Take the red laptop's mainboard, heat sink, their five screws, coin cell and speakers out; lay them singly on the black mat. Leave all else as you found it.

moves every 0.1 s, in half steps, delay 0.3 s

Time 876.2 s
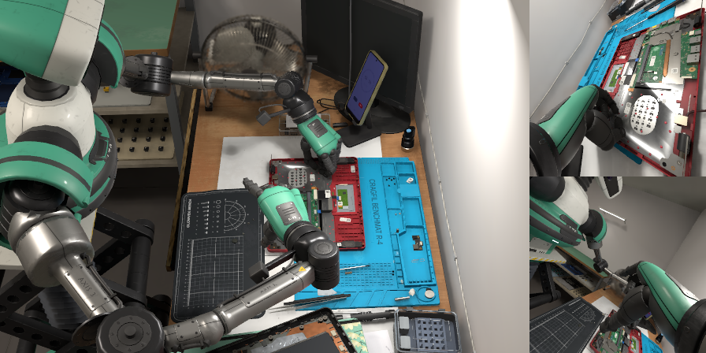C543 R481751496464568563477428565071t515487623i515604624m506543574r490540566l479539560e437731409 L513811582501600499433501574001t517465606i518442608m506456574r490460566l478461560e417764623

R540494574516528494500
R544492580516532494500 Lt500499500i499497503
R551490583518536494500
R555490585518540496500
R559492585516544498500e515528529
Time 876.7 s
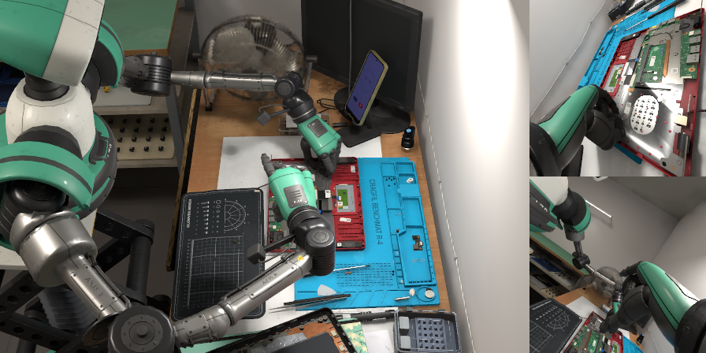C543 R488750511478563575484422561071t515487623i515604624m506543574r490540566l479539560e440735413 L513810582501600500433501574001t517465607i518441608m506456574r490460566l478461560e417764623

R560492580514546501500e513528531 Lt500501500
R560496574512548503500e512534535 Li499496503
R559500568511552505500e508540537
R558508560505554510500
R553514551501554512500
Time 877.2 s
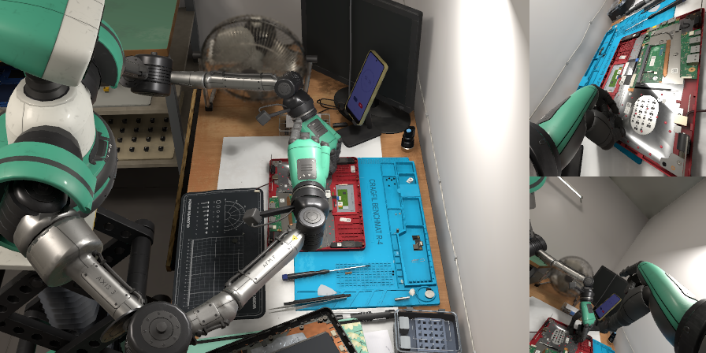C543 R505747534510551585504414551071t515487623i515604624m506543574r490540566l479539560e444743422 L513810582501600499433501574001t517465607i518442608m506456574r490460566l478461560e417764623

R548522541498552516500
R540530534494552521500
R531538525490550523500e497544549
R518548518485548528500e491548551
R505554512481542530500e491544551
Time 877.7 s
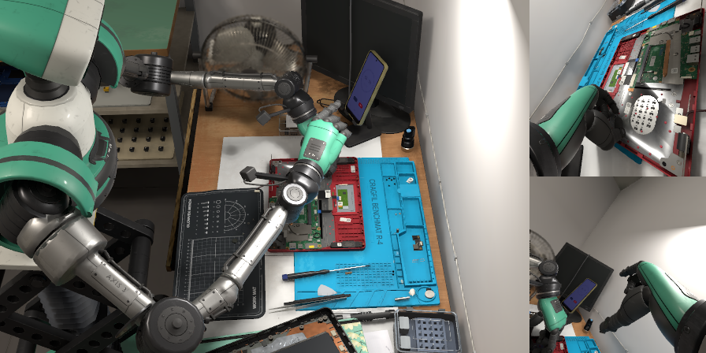C543 R519751547541553575534415541071t515487623i515604624m506543574r490540566l479539560e446753433 L513810582501600499433501574001t517465607i518441608m506456574r490460566l478461560e417764623

R495558507479538532500e491538549 Li499496502
R482560502477534534500e489536549
R470560497476530537500e487532550
R459556494474526537500e486528546 Li499496503
R451554493474520537500e488526543
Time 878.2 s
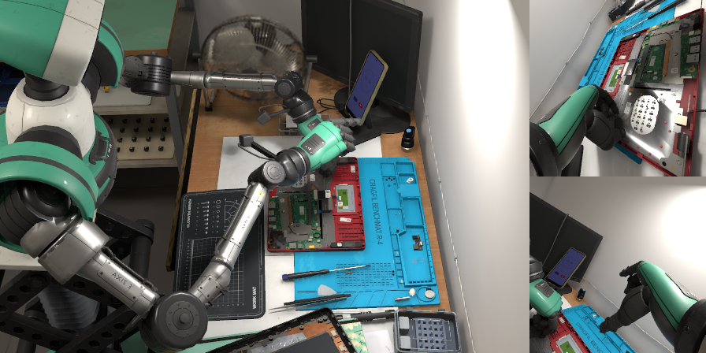C543 R522763550549571551564431534071t515487623i515604624m506543574r490540566l479539560e445761443 L513810582501600499433501574001t517465607i518441608m506456574r490460566l478461560e417764623

R447550491474516537500e488524541
R443544490473512535500e488520539
R443536490475508533500e488516537
R445528489479506530500e487514533
R449524491480504526500e489512529
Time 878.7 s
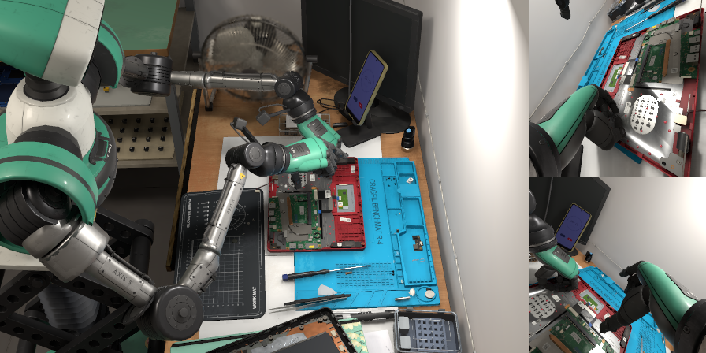C543 R510779547529593522589465530071t515487623i515604624m506543574r490540566l479539560e440770455 L513811582501600499433501574001t517465606i518441608m506456574r490460566l478461560e417764623

R453518493482502524500e492508525
R461514492486502520500e494506521
R471508493489500515500e493506515
R479506494493500511500
R488504497495500507500
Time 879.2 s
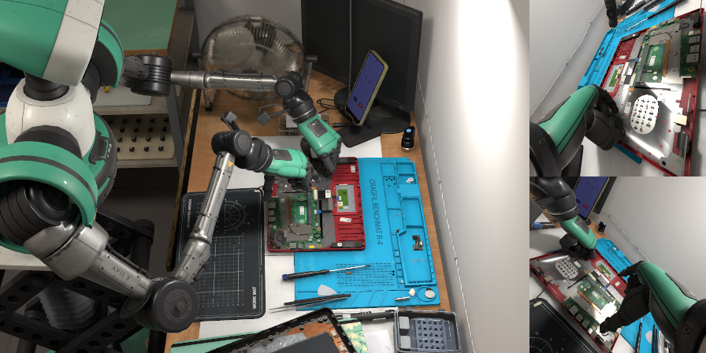C543 R496785544509599506595490530071t515487623i515604624m506543574r490540566l479539560e438772461 L513811582501600499433501574001t517465606i518441608m506456574r490460566l478461560e417764623

hold
hold
hold
hold
hold
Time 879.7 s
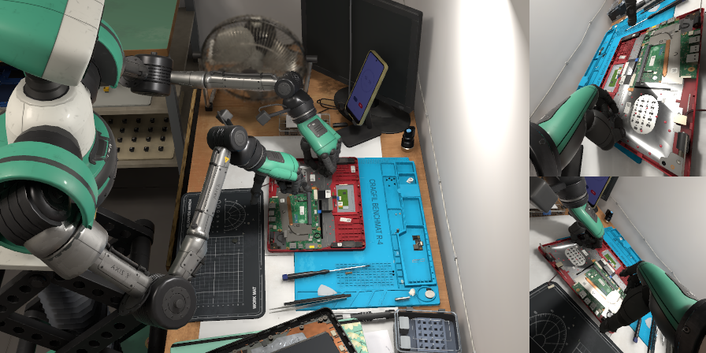C543 R491787542501600500596500529071t515487623i515604624m506543574r490540566l479539560e437773463 L513811582501600499433501574001t517465606i518441608m506456574r490460566l478461560e417764623

R502500502
hold
hold
Li499497504
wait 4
Li499496503
hold
hold
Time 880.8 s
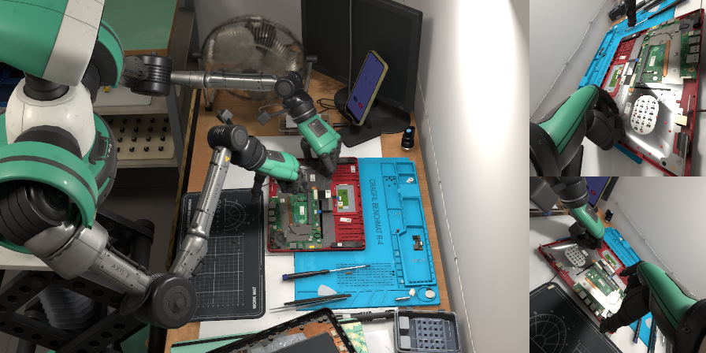C543 R491787543500600500596500529071t515487623i515604624m506543574r490540566l479539560e437773464 L513810582501600499433501574001t517465607i518441608m506456574r490460566l478461560e417764623

hold
hold
hold
Li499496502
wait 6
Lt500499500
Li499497503
hold
hold
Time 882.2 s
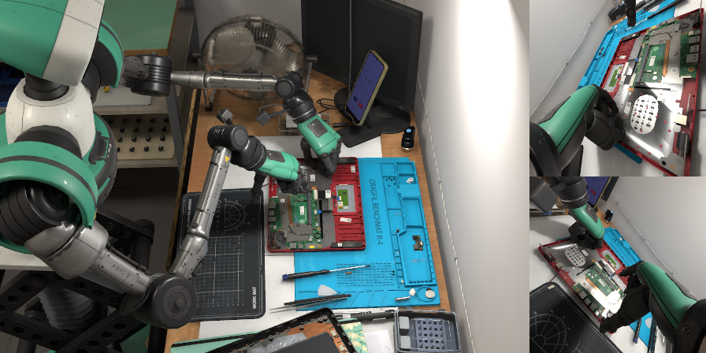C543 R491787543500600500596500529071t515487623i515604624m506543574r490540566l479539560e437773464 L513810582501600499433501574001t517464606i518441608m506456574r490460566l478461560e417764623

Lt500501500
hold
hold
hold
hold
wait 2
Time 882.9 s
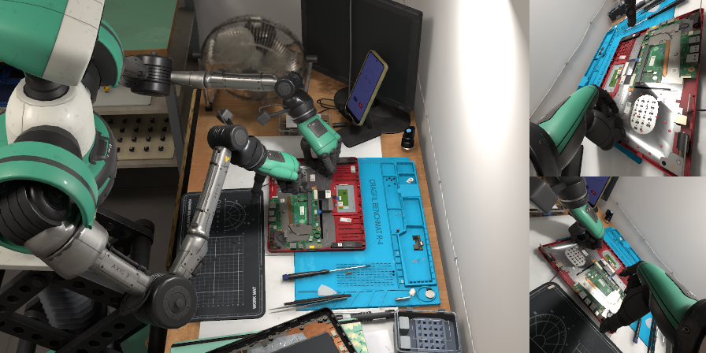C543 R491787543500600500596500529071t515487623i515604624m506543574r490540566l479539560e437773464 L513810582501600499433501574001t517465606i518441608m506456574r490460566l478461560e417764623

hold
hold
hold
hold
hold
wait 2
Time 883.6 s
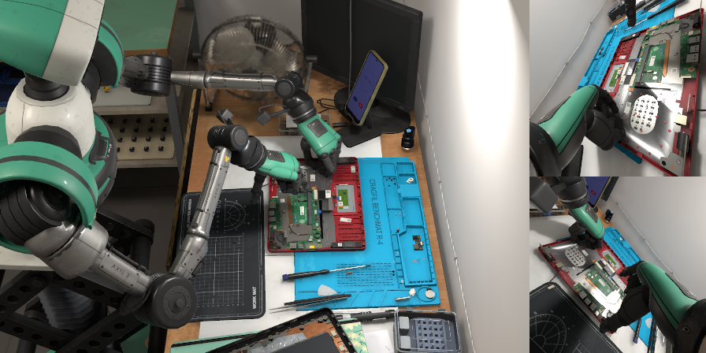C543 R491787543500600500596500529071t515487623i515604624m506543574r490540566l479539560e437773464 L513810582501600499433501574001t517465606i518441608m506456574r490460566l478461560e417764623

hold
Li499498503
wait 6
Li499497502
hold
hold
hold
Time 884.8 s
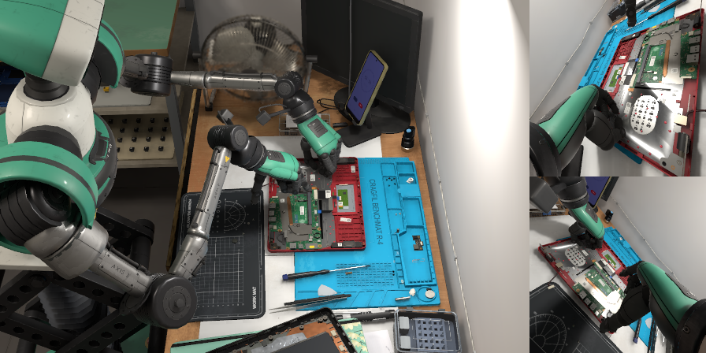C543 R491787543500600500596500529071t515487623i515604624m506543574r490540566l479539560e437773464 L513810582501600499433501574001t517465606i518441608m506456574r490460566l478461560e417764623

hold
hold
hold
hold
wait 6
Li499497503
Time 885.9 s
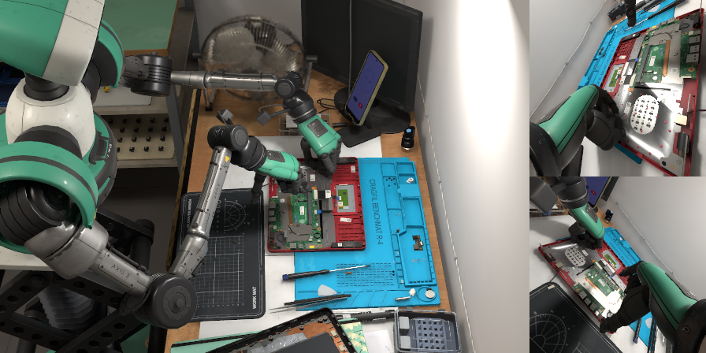C543 R491787543500600500596500529071t515487623i515604624m506543574r490540566l479539560e437773464 L513810582501600499433501574001t517465606i518441608m506456574r490460566l478461560e417764623

hold
hold
hold
hold
hold
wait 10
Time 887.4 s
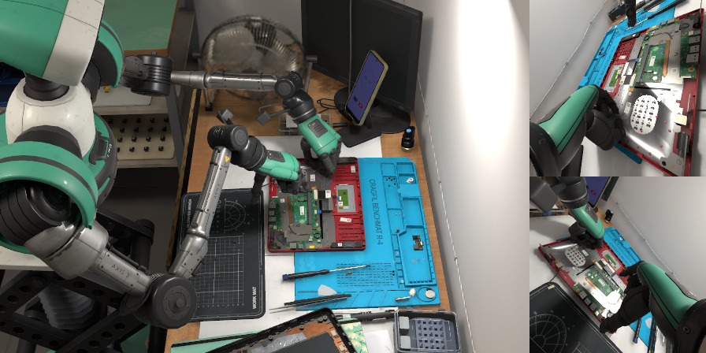C543 R491787543500600500596500529071t515487623i515604624m506543574r490540566l479539560e437773464 L513810582501600499433501574001t517465606i518441608m506456574r490460566l478461560e417764623

hold
hold
hold
hold
hold
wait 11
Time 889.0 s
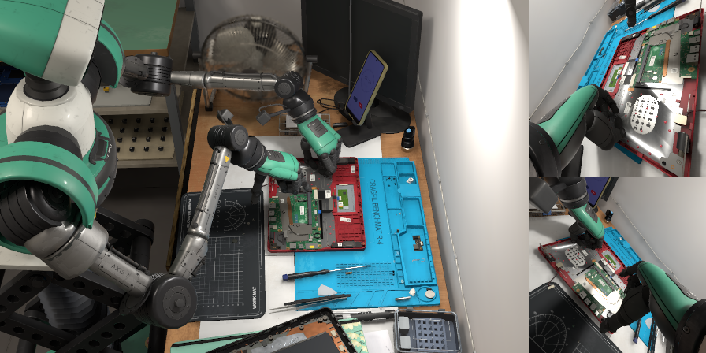C543 R491787543500600500596500529071t515487623i515604624m506543574r490540566l479539560e437773464 L513810582501600499433501574001t517465606i518441608m506456574r490460566l478461560e417764623

hold
Li499497502
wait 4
R502502502500496502500t500510502i500496501
R502506502500490502500t500516502i500491501
R502510504500482500500t500516499i500488501 Li499498503
R501516506502474500500t500512492i500494499
R501518508502468500500t500511485i500497498
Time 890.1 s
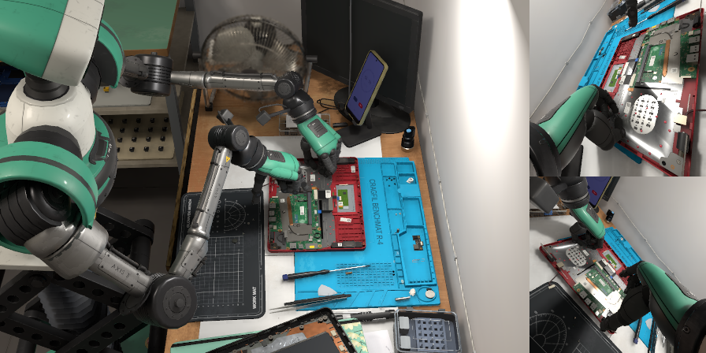C543 R491787543500600500595500532058t515496624i515596626m506543574r490540566l479539560e437773463 L513811582501600499433501574001t517465606i518441608m506456574r490460566l478461560e417764623

R501520506500466500500t501509485i500495489
R501518508500466500500t501510490i500490483
R501520508500466500500t501512495i501490484
R503520508502466500500t501510499i502490492
R503520508502466500500t501510500i502490498
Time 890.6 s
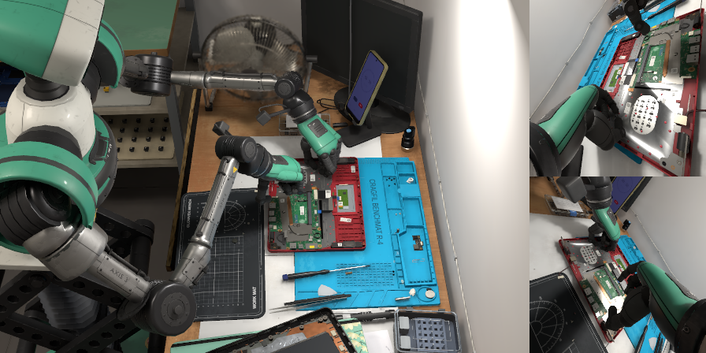C543 R491792544500600500583500556031t516516608i515582616m506543574r490540566l479539560e437773459 L513810582501600499433501574001t517465606i518441608m506456574r490460566l478461560e417764623

R503518508502466500500i501489500
R501518508500464500500i501488500 Li499497502
R501520508500464500500t500502500i500495500
R501520508500466500500t500504500i501495500
R501520508502466500500t500499499i501497499r500500499
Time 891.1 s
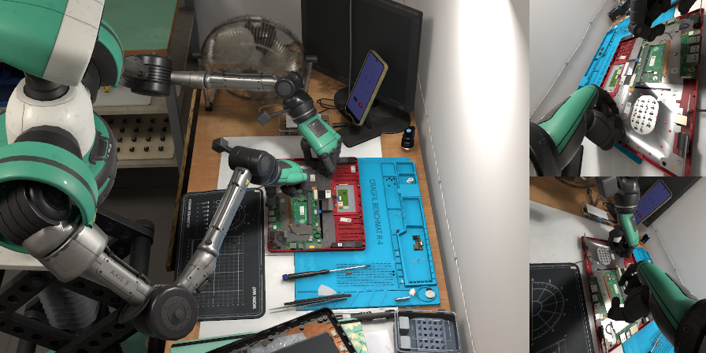C543 R492797546500600500562500579009t518530607i518565608m506543574r490540566l479539560e439771456 L513810582501600499433501574001t517465606i518441608m506456574r490460566l478461560e417764623

R501518508502466500500t500505496i502488495m500500498r500500497l500500498
R501520508500466502500t500501500i500498500m500500501r501500500l501500500
R501520508500468502500t500502501m500500501r500500501l500500501
R503520506500474500500t500503499i500498500m500501500r500500501l500500501
R500518504502482500500t501511494i502489494m500500497r500500497l500500498
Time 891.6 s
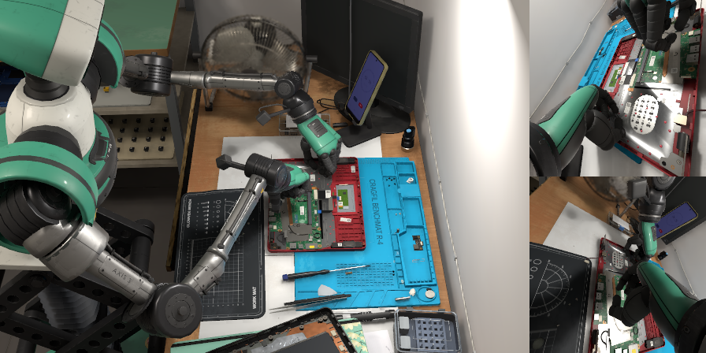C543 R492802548500600500536500593000t518534605i519555606m506543573r490540565l479539558e441769456 L513811582501600499433501574001t517465606i518441608m506456574r490460566l478461560e417764623

R500518502502490500500t500500501i500502501m500500501r499500500l501500500
R500518502500496500500m500500501r500500501l500500501 Li499497503
R500514502
R500508502
hold
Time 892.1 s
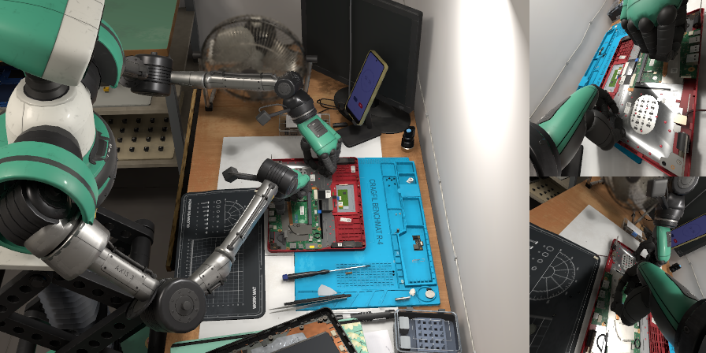C543 R492806549500600501522500598000t518537606i519557607m506544574r490540566l479539559e442768457 L513811582501600499433501574001t517465606i518441608m506456574r490460566l478461560e417764623

hold
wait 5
R504502498
R506504495
R508506495
R506508497
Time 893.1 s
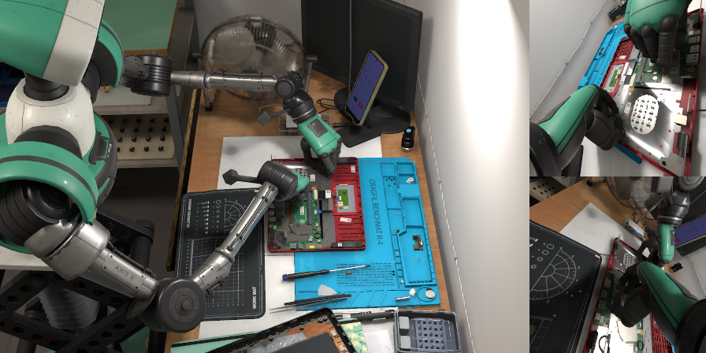C543 R492807549500600500522500598001t517535607i519559608m506544574r490540566l478539560e442768457 L513810582501600499433501574001t517465606i518441608m506456574r490460566l478461560e417764623

R504506500
R502506500
R502506500
R502506500
R500500500i499500500
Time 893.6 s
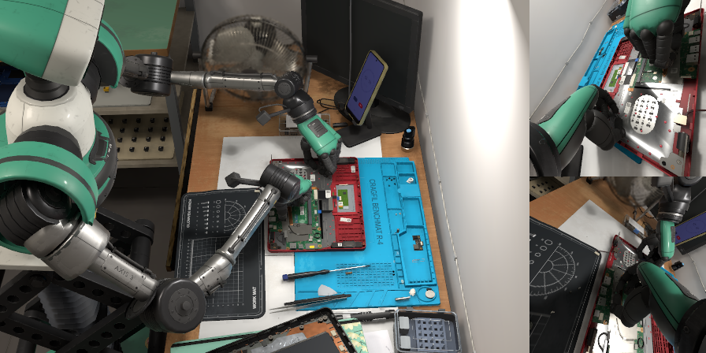C543 R493809548500600500522500598001t517535607i519559608m506544574r490540566l478539560e442768457 L513810582501600499433501574001t517465606i518441608m506456574r490460566l478461560e417764623

hold
hold
hold
hold
hold
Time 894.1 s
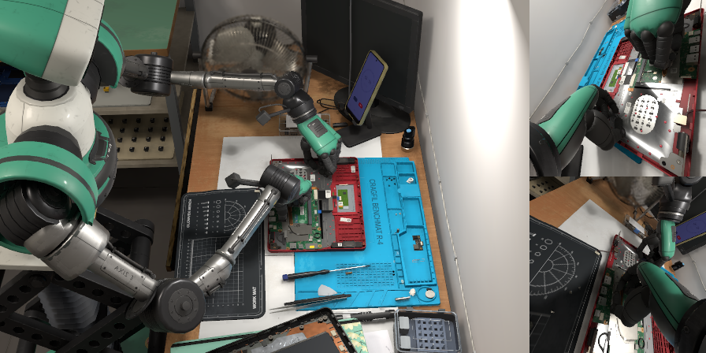C543 R493809548500600500522500598001t518535607i518559608m506544574r490540566l478539560e442769457 L513810582501600499433501574001t517465606i518441608m506456574r490460566l478461560e417764623

hold
R502502502i500501500
hold
hold
Li499498502
